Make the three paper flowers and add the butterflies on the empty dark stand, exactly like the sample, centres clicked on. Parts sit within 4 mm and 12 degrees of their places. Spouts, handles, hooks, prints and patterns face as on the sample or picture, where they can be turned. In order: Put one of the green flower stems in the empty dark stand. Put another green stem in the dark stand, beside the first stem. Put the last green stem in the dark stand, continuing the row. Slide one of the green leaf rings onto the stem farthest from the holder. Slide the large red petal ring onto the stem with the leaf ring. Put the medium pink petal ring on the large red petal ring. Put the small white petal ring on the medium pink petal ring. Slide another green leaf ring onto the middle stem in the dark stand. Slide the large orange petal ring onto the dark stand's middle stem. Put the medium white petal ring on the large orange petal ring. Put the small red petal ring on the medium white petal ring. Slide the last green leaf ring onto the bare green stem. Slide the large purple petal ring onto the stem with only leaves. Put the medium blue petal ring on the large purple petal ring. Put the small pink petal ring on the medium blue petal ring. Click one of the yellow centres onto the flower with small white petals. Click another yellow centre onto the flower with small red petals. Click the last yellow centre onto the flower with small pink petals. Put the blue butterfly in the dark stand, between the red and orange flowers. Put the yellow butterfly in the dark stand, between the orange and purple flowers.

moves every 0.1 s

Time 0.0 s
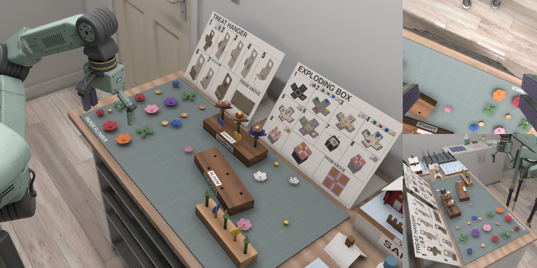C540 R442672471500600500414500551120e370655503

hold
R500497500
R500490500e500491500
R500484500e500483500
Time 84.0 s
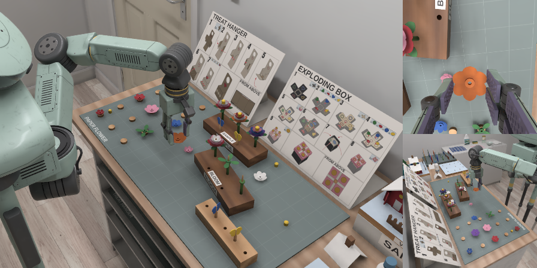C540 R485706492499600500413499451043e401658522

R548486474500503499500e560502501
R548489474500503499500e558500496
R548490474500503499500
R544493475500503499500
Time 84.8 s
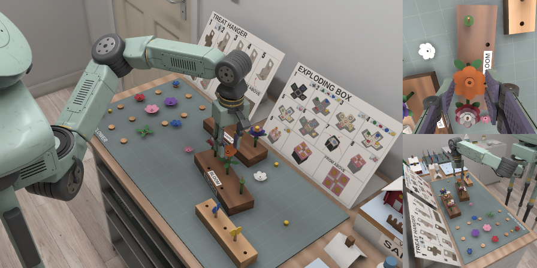C540 R518701474500600500409500458040e440656516

hold
hold
hold
R500502500
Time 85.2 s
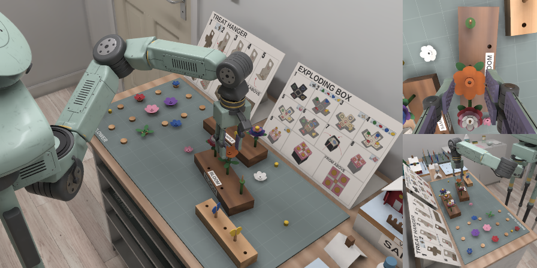C540 R519701474500600500409500459040e440656516

R499505500
R499509500
R500511501
R500512500
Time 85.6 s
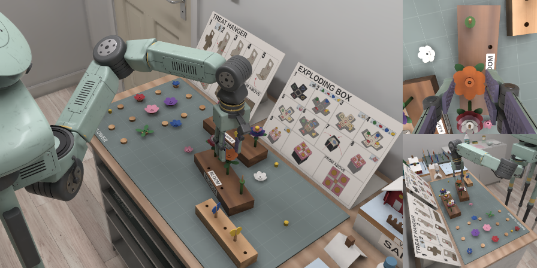C540 R519705474500600500409500459040e440658516

R500511500500500500515
R500507500
R500503500
hold
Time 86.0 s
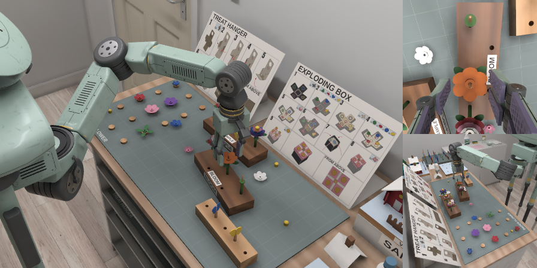C540 R519708474500600500409500459055e440659517

hold
hold
hold
hold
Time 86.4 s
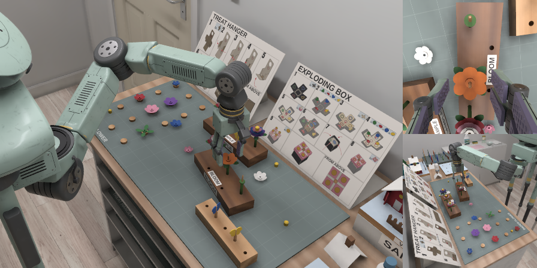C540 R519708474500600500409500459055e440659517

hold
R501491501500501500500
R504483501500502500500
R515481502500504500500
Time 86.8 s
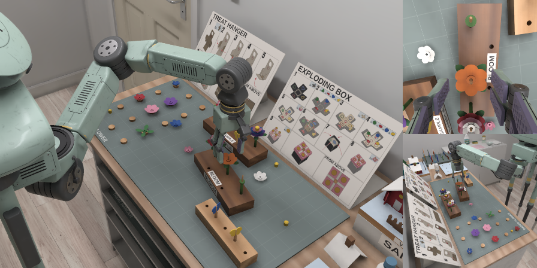C540 R519704475501600500408500460055e440658516

R527487504500507501491
R539500507500509501500
R545512508501510500500
R541528507501511499500
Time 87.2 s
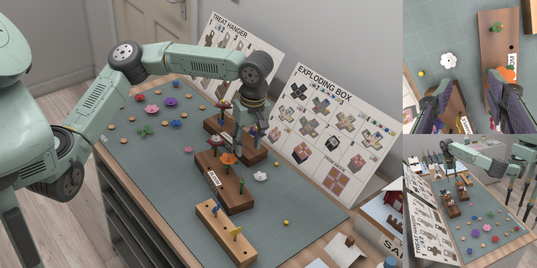C540 R534703477499600500404499471046e453660511

R531539506500511499500
R520544504500510499500
R511543502500509499500
R505533500501507499500
